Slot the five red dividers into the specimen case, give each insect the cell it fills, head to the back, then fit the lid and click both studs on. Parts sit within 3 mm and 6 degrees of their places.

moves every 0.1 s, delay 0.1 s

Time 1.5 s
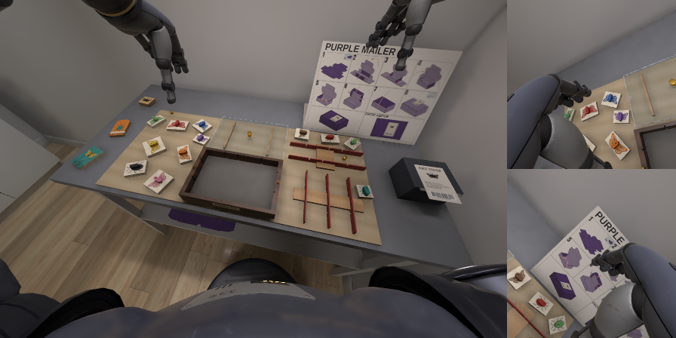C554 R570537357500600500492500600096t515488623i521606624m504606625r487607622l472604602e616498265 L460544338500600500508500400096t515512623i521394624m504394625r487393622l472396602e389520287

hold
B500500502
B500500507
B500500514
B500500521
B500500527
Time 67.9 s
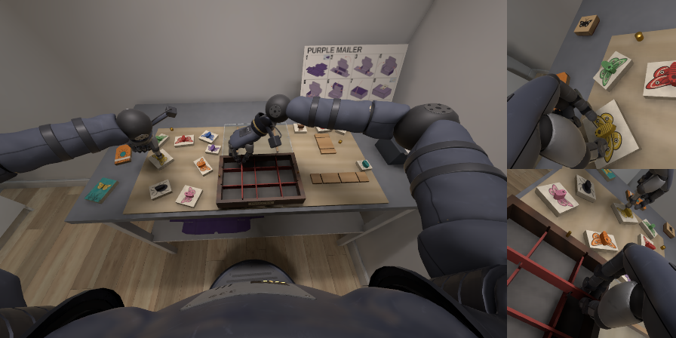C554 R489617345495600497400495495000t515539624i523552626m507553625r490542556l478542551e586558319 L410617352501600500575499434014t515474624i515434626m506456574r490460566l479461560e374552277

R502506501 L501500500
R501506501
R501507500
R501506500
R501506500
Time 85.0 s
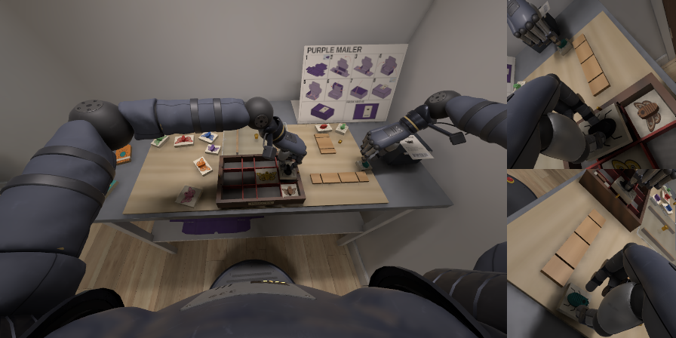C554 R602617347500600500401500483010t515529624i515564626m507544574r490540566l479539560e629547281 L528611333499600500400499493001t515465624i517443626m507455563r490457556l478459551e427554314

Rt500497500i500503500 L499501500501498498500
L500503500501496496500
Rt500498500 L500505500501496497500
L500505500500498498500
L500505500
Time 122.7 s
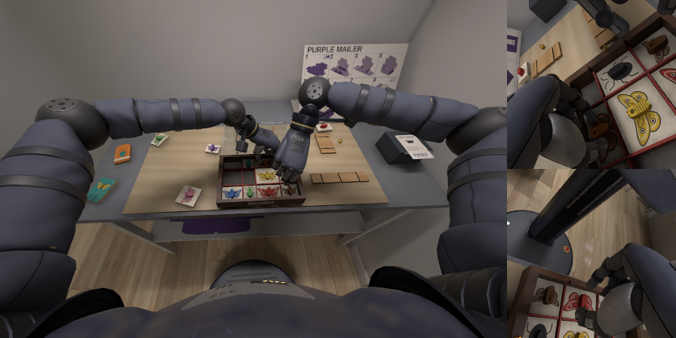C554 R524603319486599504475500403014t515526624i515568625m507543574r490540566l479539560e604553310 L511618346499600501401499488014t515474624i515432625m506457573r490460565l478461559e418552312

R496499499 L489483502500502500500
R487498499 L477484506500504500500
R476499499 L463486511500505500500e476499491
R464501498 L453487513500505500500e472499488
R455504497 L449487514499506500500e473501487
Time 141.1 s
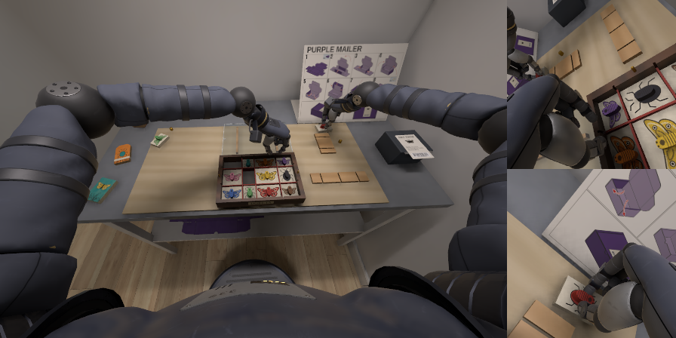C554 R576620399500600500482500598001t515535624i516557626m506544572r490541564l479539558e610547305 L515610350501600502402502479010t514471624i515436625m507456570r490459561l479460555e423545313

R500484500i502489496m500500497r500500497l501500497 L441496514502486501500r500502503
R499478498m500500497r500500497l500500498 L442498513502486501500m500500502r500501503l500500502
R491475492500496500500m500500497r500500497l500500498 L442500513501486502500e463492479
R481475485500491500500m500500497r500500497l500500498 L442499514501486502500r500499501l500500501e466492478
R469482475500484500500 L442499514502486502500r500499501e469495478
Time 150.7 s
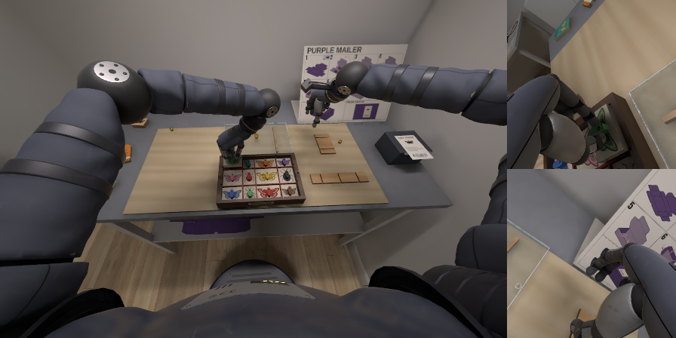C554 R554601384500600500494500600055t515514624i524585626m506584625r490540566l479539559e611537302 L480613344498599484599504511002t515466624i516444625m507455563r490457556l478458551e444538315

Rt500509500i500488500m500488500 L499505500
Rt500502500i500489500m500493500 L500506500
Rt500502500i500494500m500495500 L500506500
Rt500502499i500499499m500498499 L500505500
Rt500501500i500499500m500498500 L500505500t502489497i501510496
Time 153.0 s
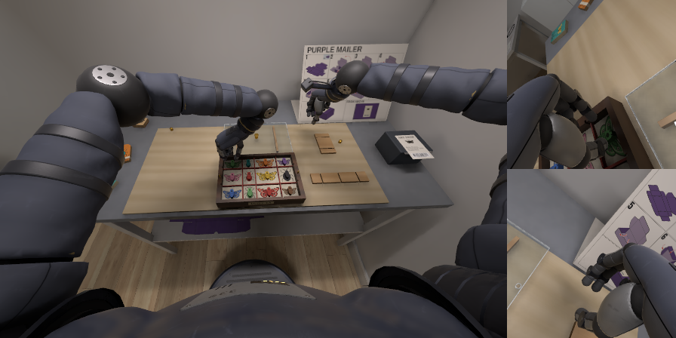C554 R554600384500600500494500600029t515525624i524568625m506569625r490540566l479539560e611536302 L477613346497599485600504507014t515473624i515433626m507456568r490460561l478459555e442540315

R489500500 L458493530503520499500m499501504r500500502l501501504e468484495
R479501499 L452495533503523499500r500500502e462484492
R467504498 L450497535503524498500m500500502r500500502e460487490
R457508497 L450499535503524498500m500499502r500500502
R449511497 L449500535503524498500
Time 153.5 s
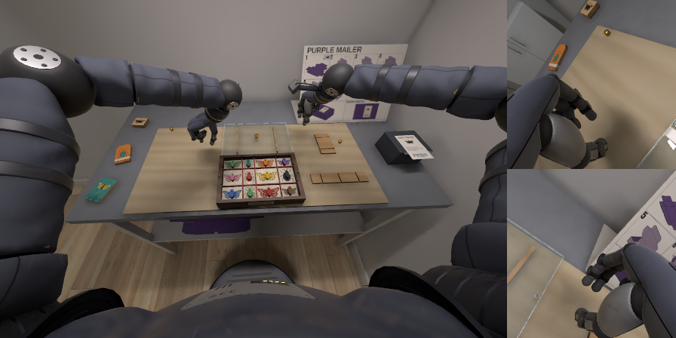C554 R543602383500600500494500600029t515525624i524568625m506569625r490540566l479539560e607536306 L453610363495599491595502468014t515474624i515432626m506458572r490460565l479461559e425533312

R444514497e461501525 L449502535503525498500
R442516497 L450503536503525498500
R443517496 L450504536503524497500e465506484
R450517496 L449506536502524497500e470508485
R459515497 L451508535502523497500
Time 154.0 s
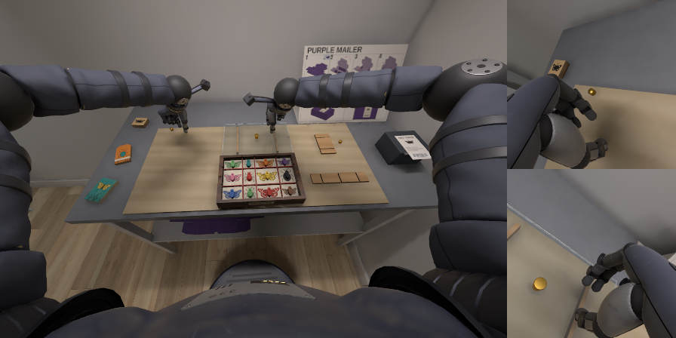C554 R513610381500600500494500600029t515525624i524568625m506569625r490540566l479539560e586538319 L426611382497600497570500429014t515474624i515432626m506457574r490460565l479461559e404534304

R472512498 L457510530502520497500
R483509499 L466511524502517498500
R492505500 L480514515502510499500
L492515506501504499500
L499510502
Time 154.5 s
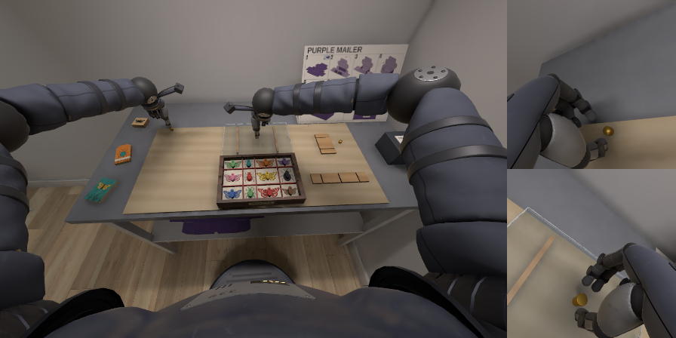C554 R502615380500600500494500600029t515525624i524568625m506569625r490540566l479539560e574543323 L407618395499600499547500411014t515474624i515432626m506457574r490460565l479461559e396542300

L501503501501500500500
L501500500
hold
hold
Lt500504501i500495501m500500505
Lt500516502i500482502m499495522
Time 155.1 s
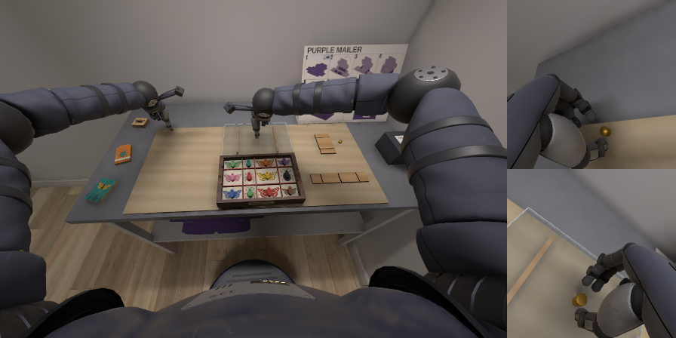C554 R502615380500600500494500600029t515525624i524568625m506569625r490540566l479539560e574543323 L407619395500600500546500411014t515474624i515432626m506457574r490460565l479461559e396544300

Lt500528501i503472500m498473543
Lt500532498i507471498m498452544
Lt500523497i508482497m501450525
Li505491498m502464506
Lm502481500
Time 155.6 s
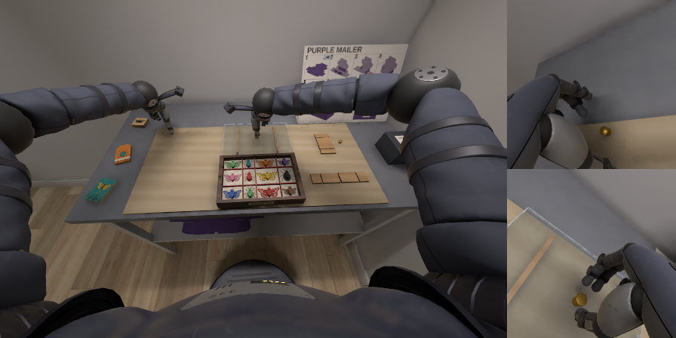C554 R502615380500600500494500600029t515525624i524568625m506569625r490540566l479539560e574543323 L407619395500600500546500411089t515509624i522398625m504412626r490460565l479461559e396544300

hold
R500502499t500503500i500497500m500495500 Lt500497501i500507501m500506500
R500511499t500504500i500496500 Lt500488501i500515501m500512499
R500519499t500504500i500496500m500495500 Lt500484501i500514500m500511499
R500514500t500503500i500496500m500495500 Lt500488500i500511500m500512500
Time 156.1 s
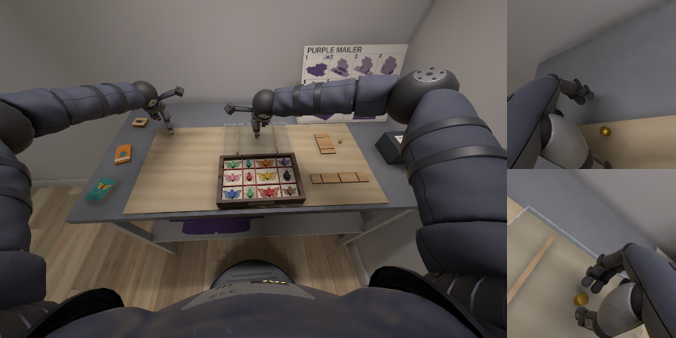C554 R502617380500600500494500600023t515527624i524566625m506565626r490540566l479539560e574544323 L407619395500600500546500411090t515507624i523403626m506402625r490460565l479461559e396544300

R500505500t500503500i500496500m500495500 Lt500489500i500512500m500513501
Rt500503500i500496500m500495500 Lt500487500i500512500m500512500
Rt500503500i500495500m500495500 Lt500487500i500512500m500512500
Rt500504500i500495500m500499500 Lt500489500i500512500m500512500
Rt500504500i500495500 Lt500490500i500507500m500512500
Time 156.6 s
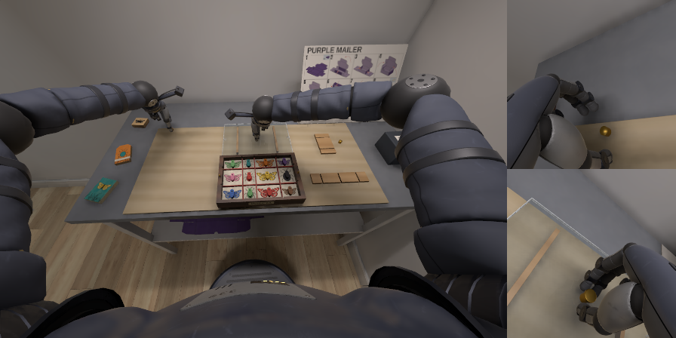C554 R502621380500600500494500600012t515532624i524560625m506559626r490540566l479539560e573546323 L407619395500600500546500411048t515485624i523423625m506421625r490460565l479461559e396544300

Rt500504500i500499500 Lt500491500i500505500m500505500
Rt500503499i500498499m500497499l500500499 Lt500497500i500503500m500504500
Rt501507497i499496498m500493497r500500497l500500498 Li500501500m500501500
Rt501510496i498493497m500492496l501500497 Lt500496499i500503499m500504499
R501497500t501510497m500493497r500500497 Lt500497500i500501500m500501500
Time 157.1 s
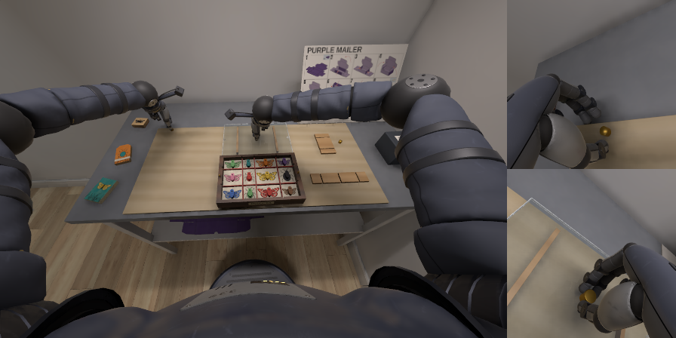C554 R502621380500600500494500600007t515535624i524557625m506557625r490540565l478539559e573546323 L407619395500600500546500411029t515476625i523433625m506432625r490460565l479461559e396544300

R501493499t501511497r500500497l501501497e499492500 Lt500495499i500502499m500502499
R500484500r500500497 Lt500501500i500499500m500499500
R499477498t501512496m499493497r500500497l500500498 Lt500501500
R500472490r500500497l500500498
R501472480l500500498
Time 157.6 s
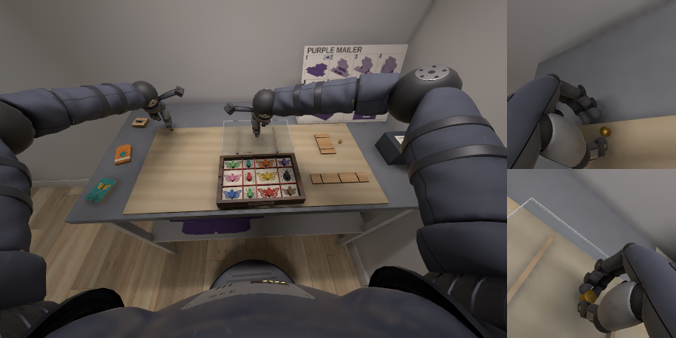C554 R502614379500600500494500600006t516535624i523556625m506557625r490540560l479540555e574542323 L407620395500600500546500411025t515473624i523433625m506433625r490460565l479461559e396544300

R502479465500499499500i499494498r500501497l500501498
R501486452e514484493
R502492447e511488494
R502495446t500512496r500501499l500501499e510491495
R502498446e507492496
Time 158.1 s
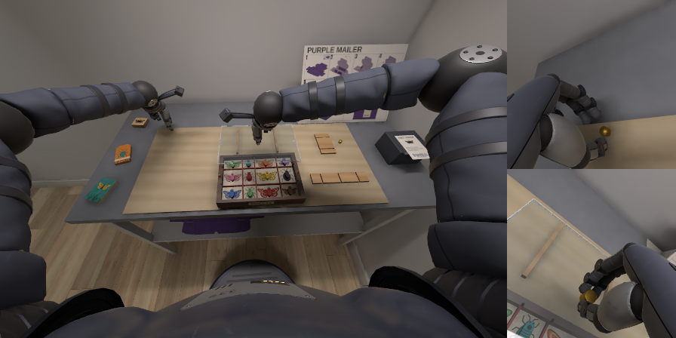C554 R503606357501600501493499600006t516536624i523556625m506557625r490541557l478541552e581534320 L407619395500600500546500411025t515473624i523433625m506433625r490460565l479461559e396544300

R502501447e502495498
R502504453r499502499l500500499e499498500
R501505461
R500508474499499500500
R500509486
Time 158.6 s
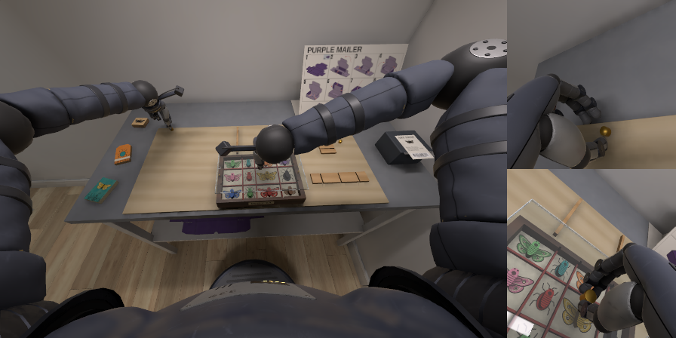C554 R504607332500600501493499600006t515536624i523556625m506557625r490543556l478542551e582532319 L407619395500600500546500411025t515473624i523433625m506433625r490460565l479461559e396544300

R500506495
R500502499
hold
hold
hold
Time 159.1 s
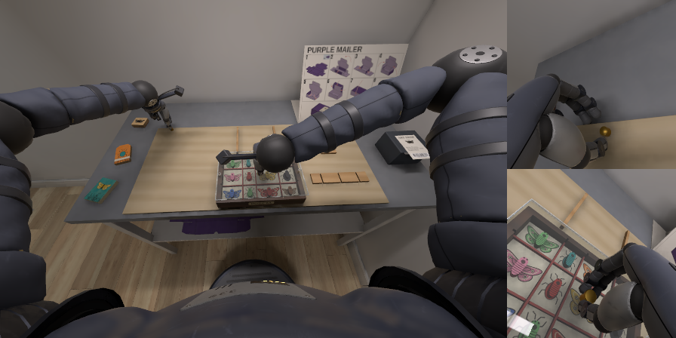C554 R504610330500600500492500600006t515536624i523556625m506557625r490543556l478542551e581534319 L407619395500600500546500411025t515473624i523433625m506433625r490460565l479461559e396544300

R500499500502500500500
R499500499503500501500
R499502499
R500504499
R500505499
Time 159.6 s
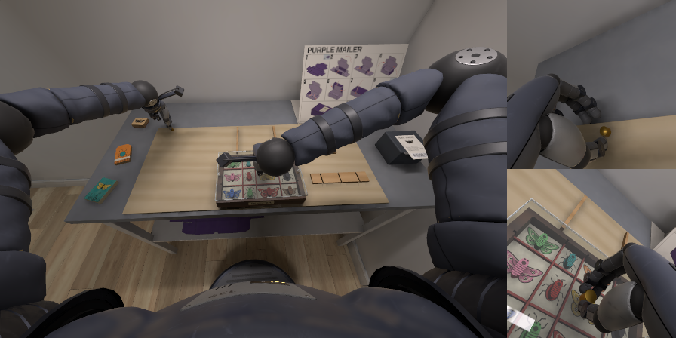C554 R504610330499600503492497600006t515536624i523556625m506557625r490543556l478542551e581535320 L407619395500600500546500411025t515473624i523433625m506433625r490460565l479461559e396544300

R500505500
R500504500
R500504500
R500504500
R500504499
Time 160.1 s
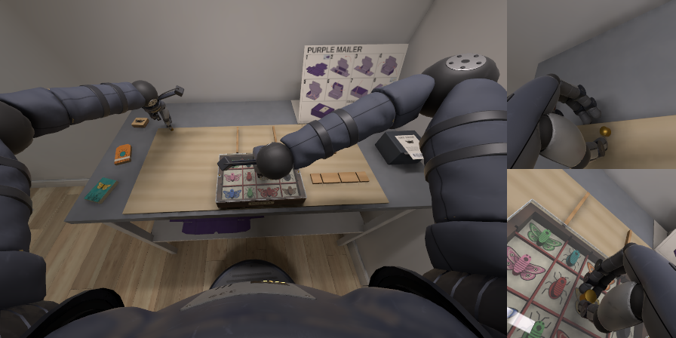C554 R504613330499600503492497600006t515536624i523556625m506557625r490543556l478542551e580537320 L407619395500600500546500411025t515473624i523433625m506433625r490460565l479461559e396544300

hold
hold
Rt500508498i499495499m500494498 L500510499t500497500i500503500m500503500
Rt500503499i500498499m500498499 L500519499t500496500m500504500e504506503
R500499500t500499500i500501500m500501500 L500515499t500496500i500504500m500504500
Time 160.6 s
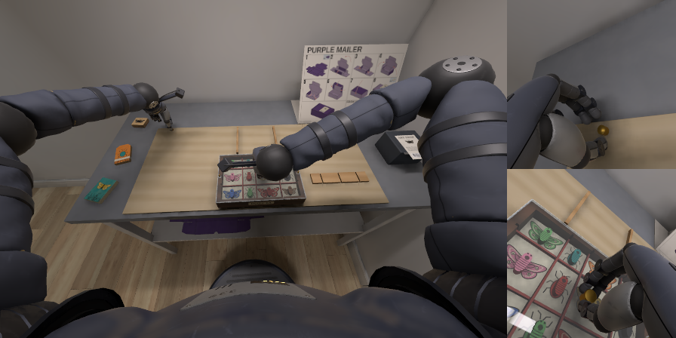C554 R504614330499600503492497600006t515536624i524557625m506557626r490543556l478542551e580538321 L407622395500600500546500411022t515472624i523435625m506435625r490460565l479461559e396545300

R500498500t500498500i500502500m500502500 Lt500497500i500504500m500504500
R500496499t500497500i500503500m500503500 Lt500497500m500504500
R501493500t500496500i500504500m500504500 Lt500497500i500504500m500504500
R502487501t500493500i500508499m500508499r500498504l501498504e504488497 Lt500497500i500504500m500504500
R505482502500498500500i500508499m500507499r500499504l500499503 Lt500497500i500504500m500504500
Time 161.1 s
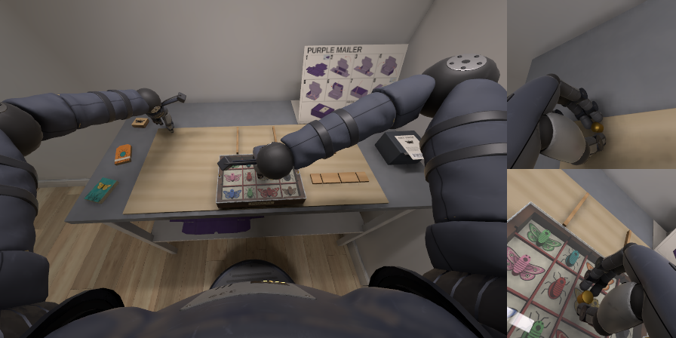C554 R504612330499600503492497600016t515531624i524562625m506562626r490543556l478542551e581537320 L407625395500600500546500411011t515467624i523440625m506441625r490460565l479461559e397546301

R518485510500492500500t500498500i500504500m500504500r500498506l501498506 Lt500496500i500504500m500504500
R534492518500487500500r500500504l500500503 Lt500501500m500505500
R547497525500483500500m500499500r500501503l500500503e564499463 L501497500t500497499i500501499m500501499
R553500528499480500500r500500502l500500502e563501455 L501493500t501490497i499503498m500502498r500499498l500499498
R553501529499478500500r500500502e556505453 L500484500t501485495i499504498m500503497r500500497l501500497
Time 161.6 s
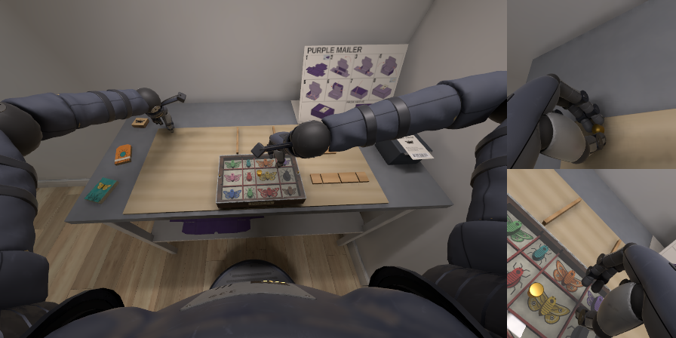C554 R520607339499600502471498596025t515527624i524567625m506567625r490542563l478540557e601533310 L407624395500600500546500411007t515466624i524443625m506445625r490460565l479461559e397545301

R552502528500478500500t500499500l501500501e543504457 L501478499t501487496m500505498r500500497l501500497
R549503527500480500500r500499501l501500501 L507477492i499507498r500500497l501500497
R546503525500482500500r500499501 L514479485m499506498r500500497
R542503524501483500500 L519484479m499506497r500500497l500500498
R541503523501483499500r500499501e511517488 L525489474t501487495i498508497m500507496r500500497l500500498
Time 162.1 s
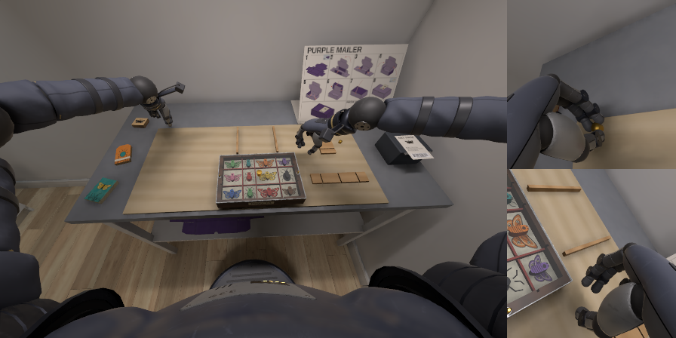C554 R547609354499600501438499579025t515526624i524567625m506567625r490541565l479539559e622535290 L411613391499600501546501411004t516463624i524443625m506445625r490460560l479461555e394539298

R540504522500484499500e510526491 L529492470m500506497l500500498
R543506523500482499500e506528496 L532494466m500506497r500499498l500499498
R548507525500480499500 L535495462
R551508527500479500500 L537495460e499489496
R550509529500479500500 L537495458r499499499l500499499e502489498
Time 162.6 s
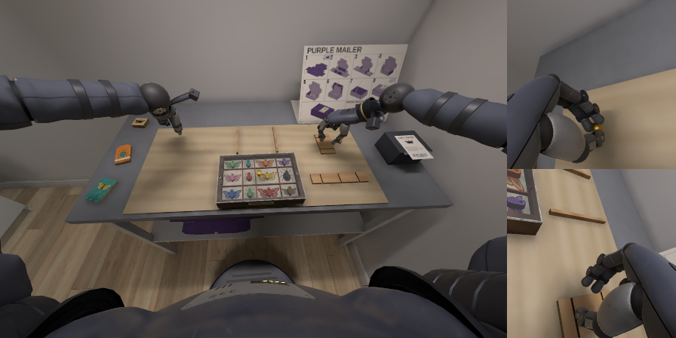C554 R571612368500600500416500554025t515526624i524567625m506567625r490540566l479539559e626546286 L429609372499600501546501411004t516463623i524443625m506445624r491459557l479460552e390532293

R544510526500481499500 L538497457e507490502
R537512521501484499500 L539498458e509492505
R524513513501490499500 L539499458r500498499l500499499e513493508
R510515505 L540499458e516494511
R503511501 L540500457e521494514
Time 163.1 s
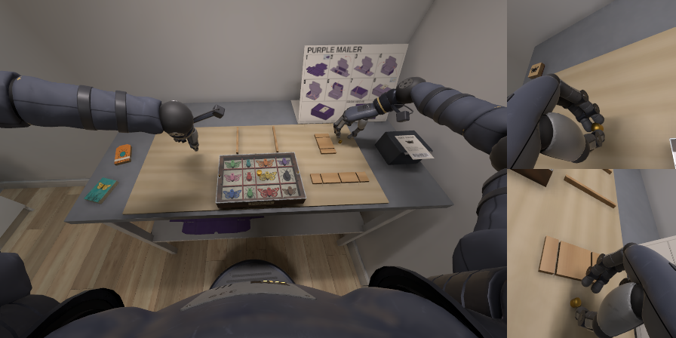C554 R590618378500600500404500529025t515526624i524567625m506567625r490540566l479539559e617553298 L450607350500600501546501411004t516463623i524443625m506445624r490458556l478458551e394527294

L539502457e527497517
L535504462499499500500e527499517
L529505469e525500515
R500500501500500500500 L521506478
L513507485
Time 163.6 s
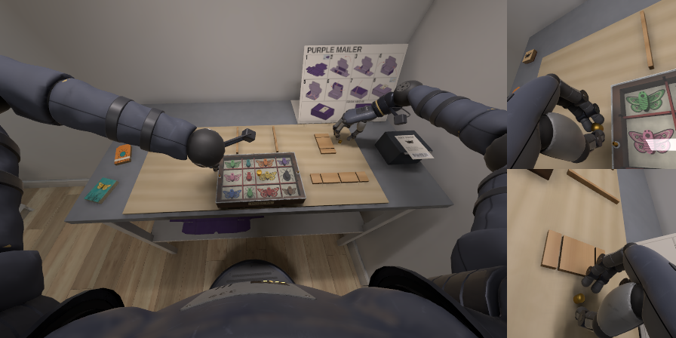C554 R590620379500600500404500529025t515526624i524567625m506567625r490540566l479539559e616554299 L469609330500600501547501412004t516463623i524443625m506445624r490457556l478458550e407526303

L507505493
L502502498
hold
hold
R500499499 L500500500
L500502500
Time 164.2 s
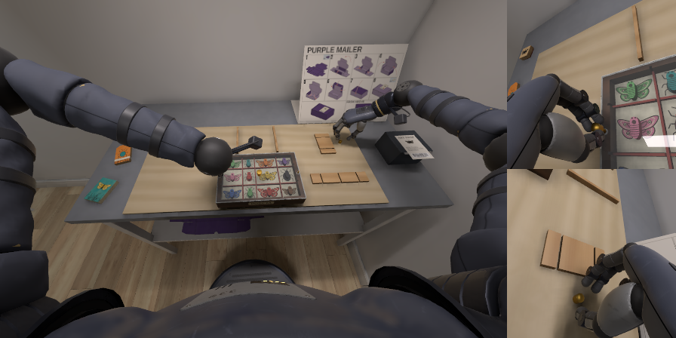C554 R590620379500600500404500529025t515526624i524567625m506567625r490540566l479539559e616554299 L471611327500600500547500412004t516463623i524443625m506445624r490457556l478458550e411527306

L499504500500501499500
R500500500 L498505501
L498504502500500500500
L499502501
L499501499
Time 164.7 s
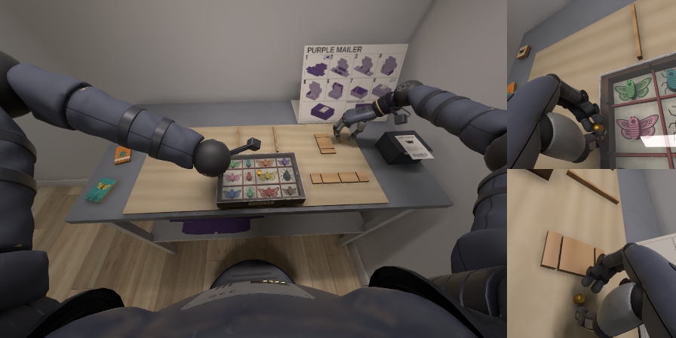C554 R590620379500600500404500529025t515526624i524567625m506567625r490540566l479539559e617554299 L471612328500600500546500411004t516463623i524443625m506445624r490457556l478458550e410528306

L499501498
L500501497
L501501498
L502501500
L502500501
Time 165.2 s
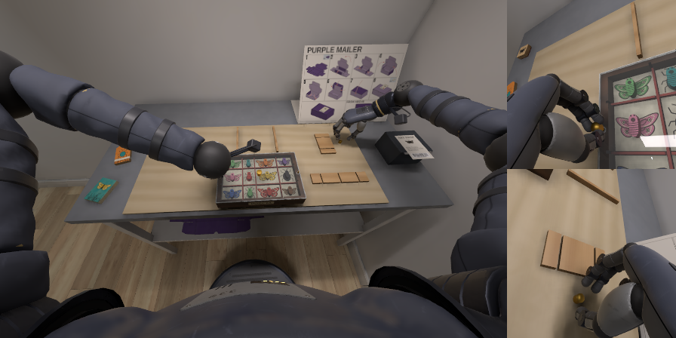C554 R590620379500600500404500529025t515526624i524567625m506567625r490540566l479539559e617554299 L471613327500600500546500411004t516463623i524443625m506445624r490457556l478458550e411529306

L501500502
L500500502
R500500500 L499500501
L499501500
L500502499
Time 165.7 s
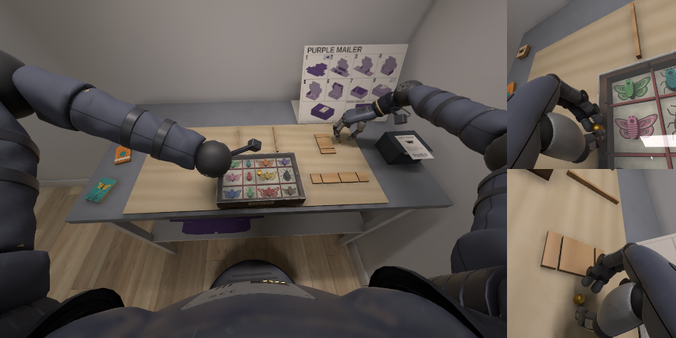C554 R590620379500600500404500529025t515526624i524567625m506567625r490540566l479539559e616554299 L471613328500600500546500411004t516463623i524444625m506445624r490457556l478458550e411529306

R500500500 L500503499
L500503500
hold
hold
hold
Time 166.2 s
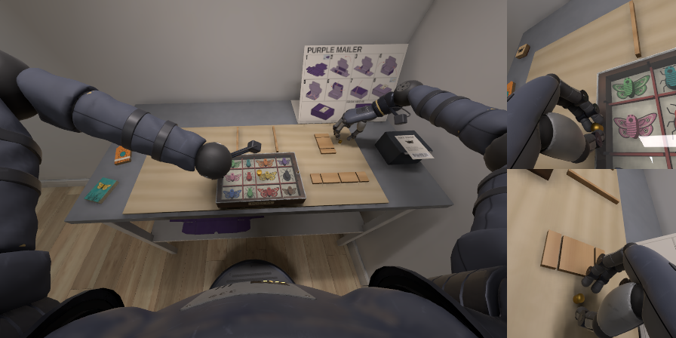C554 R590620379500600500404500529025t515526624i524567625m506567625r490540566l479539559e616554299 L471614328500600500546500411004t516463623i524444625m506445624r490457556l478458550e411530306

hold
L500500499t500492498i499505499m500503499
L500499499t500499500i500501500m500501500
L500499500t500501500i500499500m500499500
L500499500t500502500i500498500m500498500
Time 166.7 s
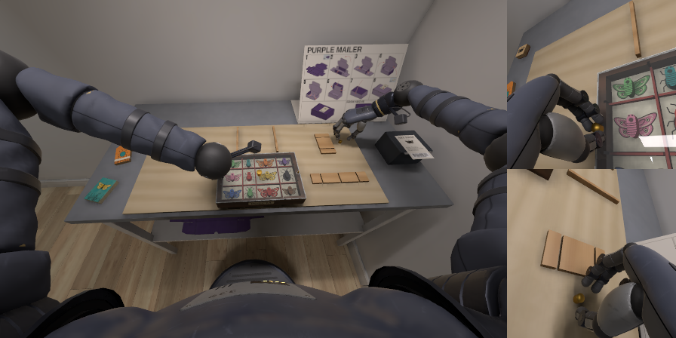C554 R590620379500600500404500529025t515526624i524567625m506567625r490540566l479539559e616554299 L471614327500600500546500411006t515464624i524443626m506444625r490457556l478458550e411530306

Lt500503499i500496499m500496499
L500498500t500504500i500495500m500494500r500501501l500501501
L500496500t500504500m500494500r500501502l501503503
L499494500m500496501r500502506l500501504
L499492500i500499500r500501504l501502504e499491497
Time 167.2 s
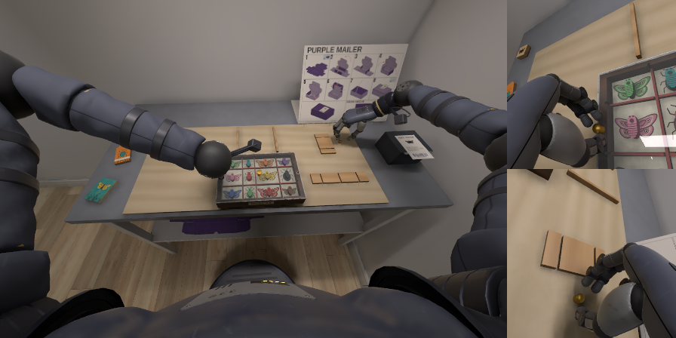C554 R590620379500600500404500529025t515526624i524567625m506567625r490540566l479539559e616554299 L471613328500600500546500411017t515469624i524437625m506437625r490458557l478460552e411529306

L500492500t500501501i500499500l501501505
L501495499r500502503
Lr500502503l500499503
Lr500501503l500500502
hold
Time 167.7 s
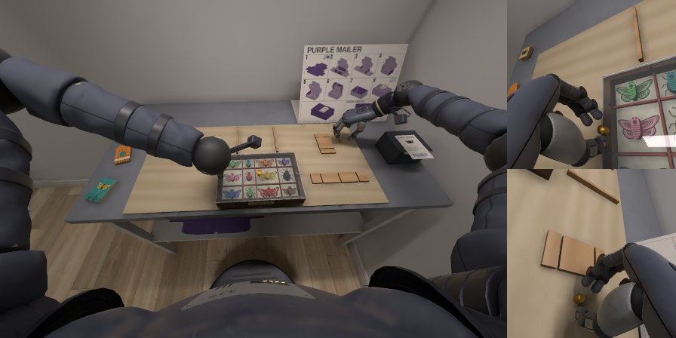C554 R590620379500600500404500529025t515526624i524567625m506567625r490540566l479539559e616554299 L471610327500600500546500411019t515470625i524436625m506436625r490461564l479461559e411526305

Lt500495500i500504500m500504500r500499502
L500501501t500494500i500505500m500505500
Lt500494500i500505500m500505500
L499502500t500494500i500505500m500505500
Lt500495500i500505500m500505500
L500502500t500495500i500506500m500505500
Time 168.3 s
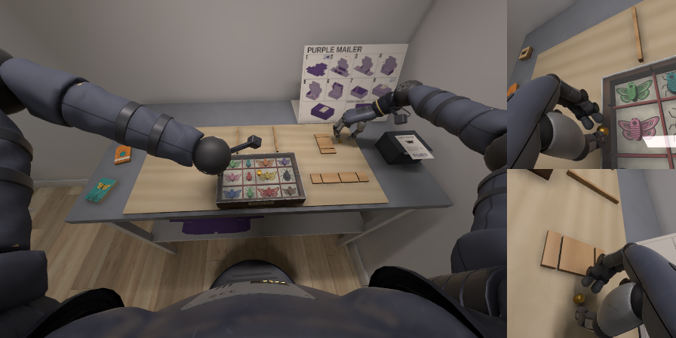C554 R590620379500600500404500529025t515526624i524567625m506567625r490540566l479539559e616554299 L471611328500600500546500411006t515463625i524442626m506442625r490460566l479461559e410527305

L500503500t500495500i500506500m500506500
L500504500t500494498i499503499m500502499
L500505499t500490497i498504498m500504498r500500498l500499498
L500506499t501486495i498505497m499506497r500500497l501500497
L501508499r500500497l501499497
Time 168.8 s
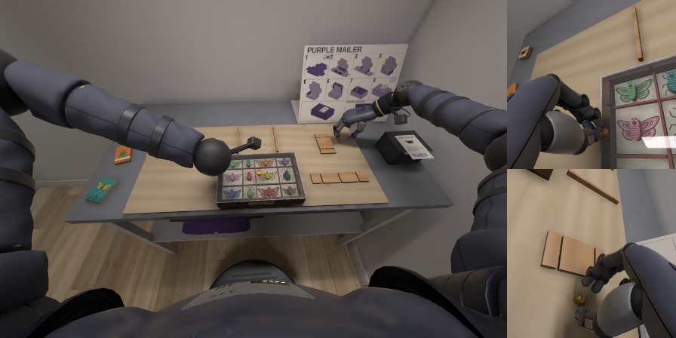C554 R590620379500600500404500529025t515526624i524567625m506567625r490540566l479539559e617554299 L471611328500600501546501411000t515457624i523448625m506447625r490460565l479461559e411528306

L501509500r500500497l501499497
L500511500r500500497
L500512499r500500497l500500498
L500501501499500500500
L500501500r500499497l500500498
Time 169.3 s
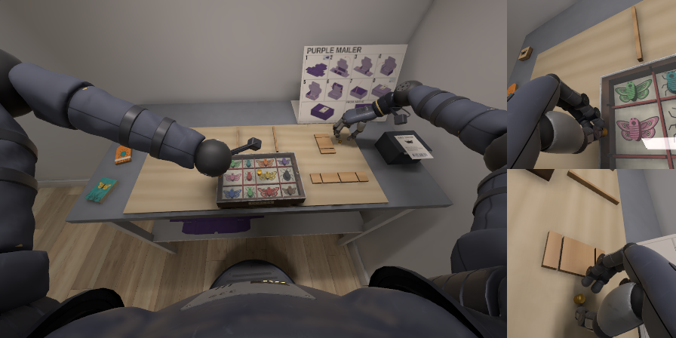C554 R590620379500600500404500529025t515526624i524567625m506567625r490540566l479539559e616554300 L471612329500600502546501411000t514457624i523449625m505447625r490460560l479460555e411528307

Ll500499498
Lt501494498i500503499m500503499
Lr499499500
L500502500r499499501l500500501
R500503500t500504500i500496500m500495500 L499500499i499503499m500502499
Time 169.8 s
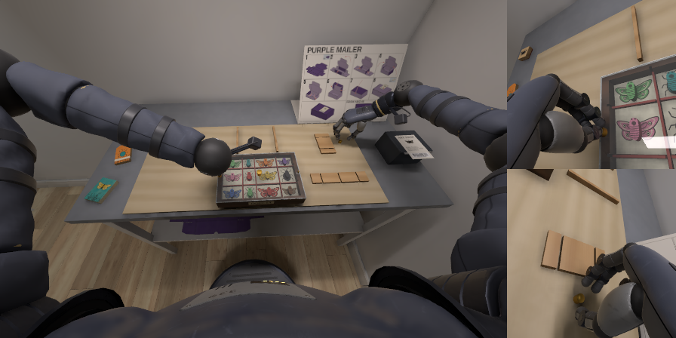C554 R590620379500600500404500529025t515526624i524567625m506567625r490540566l479539559e616554299 L471611328500600501546501411000t515456624i524448625m506448625r490459558l479459552e411528306

R499511500 L496494499t501501499i500498500m501498500r500500502l500500502
R499516500i500496500m500495500 L490488499t500511500i500490501m501490500r501502503
R499511499t500503500i500496500m500495500 L479484499t500516501i501488501m500485501r500501506l501502504
R499503499t500503500i500496500m500495500 L467484498t500515500i500488500m500488500l500501503
Ri500496500m500495500 L457485497t500509500m500494500r500500504e457491467
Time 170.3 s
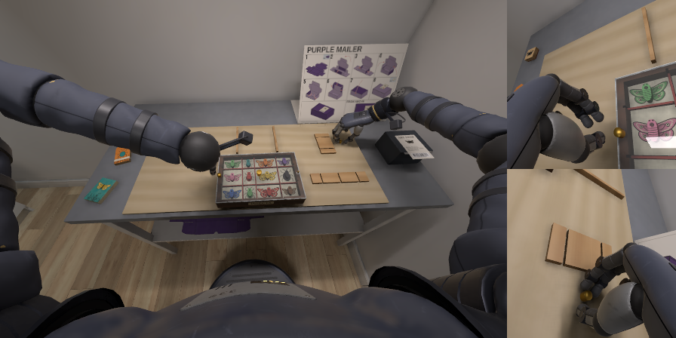C554 R590625378500600500404500529015t515531624i524561625m506559625r490540566l479539559e616557299 L464606327500600500546500411016t515468624i525438626m506436626r490460563l479460556e405525302

Rt500504500i500496500m500495500 L452485498l500500502e454493460
Ri500496500m500495500 L451486498l501501502e453499455
Rt500504500i500495500m500495500 L452488498l501500501e456505453
Rt500501500i500499500m500499500 L458491498l500500501
Rt500507498i499498499m500498498r500501499 L465494498l500500501
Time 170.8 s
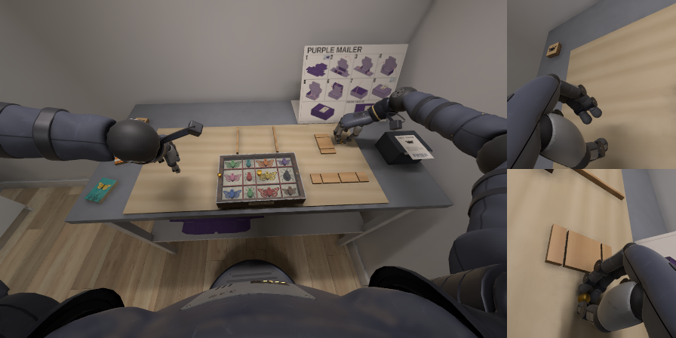C554 R590625379500600500404500529006t515533625i524556626m506553626r490540566l479539559e616557299 L439599326500600501546500411026t515474624i524433625m506433625r490460566l479461559e380524279

Rt501513495i498495497m499495496r500500497l500500497 L476498499e480517474
Rt502516494i498493497m499493496l501500497 L485500500e487516484
R500497500t502514495r500500497 L492501500
R500491500i498490496r500500497l501501498
R500483500t501512496i498489496m500498500l500500498
